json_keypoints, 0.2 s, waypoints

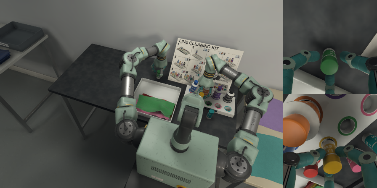R 520 -71 81, -17 0 -99, -96 -24 17, 23, tips 0 -17 145, 18 9 146, -19 9 146. L 659 244 57, 13 5 -99, 85 -52 8, 41, tips 0 29 146, 25 -15 146, -25 -14 146. Base. Camera -291 33 946, 61 22 -76, 35 -94 0
{"right": {"points": [540.7, -70.3, 199.3, 540.7, -65.4, 77.5, 499.6, -75.6, 84.6], "thumb": [0.0, -17.2, 144.5], "index": [18.2, 8.7, 145.8], "middle": [-19.1, 9.1, 146.3]}, "left": {"points": [643.7, 237.6, 175.6, 685.4, 228.0, 59.3, 633.1, 259.7, 54.2], "thumb": [0.0, 28.6, 146.5], "index": [24.9, -14.7, 146.3], "middle": [-24.7, -14.1, 146.1]}, "base": [0.0, 0.0, 0.000]}

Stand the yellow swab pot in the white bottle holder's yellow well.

{"right": {"points": [538.7, -70.4, 192.6, 533.6, -67.3, 71.9, 506.1, -74.1, 76.3], "thumb": [0.0, -3.6, 137.6], "index": [-7.6, -0.7, 130.9], "middle": [7.0, -2.0, 131.3]}, "left": {"points": [643.7, 238.0, 176.0, 685.5, 228.5, 59.8, 633.0, 260.3, 54.6], "thumb": [0.0, 28.7, 146.5], "index": [25.5, -15.4, 146.3], "middle": [-24.7, -14.2, 146.1]}, "base": [0.4, -0.9, 0.000]}
